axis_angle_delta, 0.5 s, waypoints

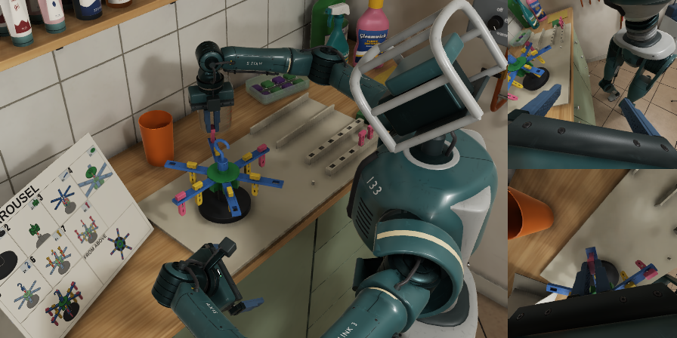R 556 -316 174, 1 1 -100, -89 -46 -1, 11. L 348 173 185, -37 -71 -59, -65 66 -38, 110. Base. Camera 138 927 1091, 19 -75 -63, -97 -24 0

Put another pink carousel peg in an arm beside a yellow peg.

right position: 0.0 0.0 -1.8; gripper: 0.0
left position: 0.0 0.1 0.0
base: -0.1 0.0 0.0
